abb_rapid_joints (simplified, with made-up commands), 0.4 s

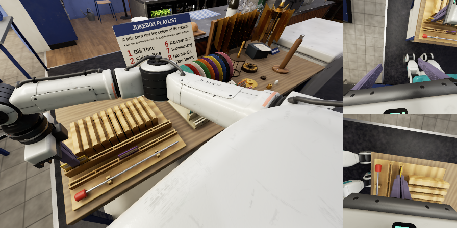R joints 81 -2 -84 70 78 -93 -10, 472 68 861, 1 0 -100, 99 -16 1, 2. L joints 124 73 -87 134 -57 108 -107, 270 280 1062, 0 0 -100, 12 -99 0, 128. Torso joints 333. Base. Head -41 49. Camera 130 -51 1299, 50 -43 -75, -65 -76 0
T_ROB_R: MoveAbsJ [80.5,-2.1,-83.6,69.9,78.5,-92.8,-9.6], v10, fine, tool0;
T_ROB_R: g_MoveTo 1.7;
T_ROB_L: MoveAbsJ [123.8,72.8,-87.0,133.6,-57.3,107.7,-106.9], v10, fine, tool0;
T_ROB_L: g_MoveTo 128.0;
Set_torso [332.6];
Set_base [0.0,0.0,0.0];
Set_head [-40.6,48.6];

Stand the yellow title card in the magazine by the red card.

T_ROB_R: MoveAbsJ [84.6,3.4,-81.4,77.7,82.6,-96.6,-7.5], v150, fine, tool0;
T_ROB_R: g_MoveTo 0.0;
T_ROB_L: MoveAbsJ [123.9,72.6,-87.0,133.5,-57.2,107.7,-106.8], v10, fine, tool0;
Set_head [-40.6,48.5];
